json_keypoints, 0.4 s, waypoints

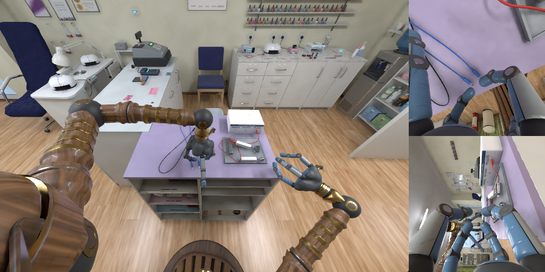R 577 -281 105, 63 78 1, -54 45 -71, 35, tips 0 -27 178, 27 0 179, 0 27 179, -27 0 179. L 543 120 52, -3 8 -100, 34 -94 -9, 20, tips 0 20 162, 143 0 160, 0 -19 163, -146 0 157. Base. Camera 115 14 701, 68 12 -72, 17 -98 0
{"right": {"points": [501.2, -374.5, 102.8, 591.7, -293.9, 124.1, 561.9, -268.9, 84.9], "thumb": [0.0, -27.5, 178.4], "index": [27.4, -0.1, 178.9], "middle": [-0.3, 27.4, 178.8], "ring": [-27.2, 0.0, 178.9]}, "left": {"points": [546.9, 110.6, 171.8, 550.0, 101.5, 50.5, 536.3, 138.9, 54.0], "thumb": [0.0, 20.1, 162.5], "index": [143.3, -0.1, 160.0], "middle": [0.2, -19.5, 162.9], "ring": [-146.3, 0.0, 157.4]}, "base": [0.0, 0.0, 0.000]}

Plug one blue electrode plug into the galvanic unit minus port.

{"right": {"points": [501.0, -374.4, 102.8, 591.8, -293.9, 124.4, 561.5, -268.6, 84.7], "index": [28.2, 0.4, 179.2], "middle": [0.0, 27.1, 178.5], "ring": [-26.9, 0.0, 178.7]}, "left": {"points": [545.3, 107.7, 122.1, 548.0, 98.6, 0.8, 534.7, 136.1, 4.3], "thumb": [0.0, 20.7, 161.7], "index": [146.2, -0.1, 157.2], "middle": [0.2, -19.8, 163.1], "ring": [-145.5, 0.0, 157.5]}, "base": [-0.1, 0.0, 0.000]}
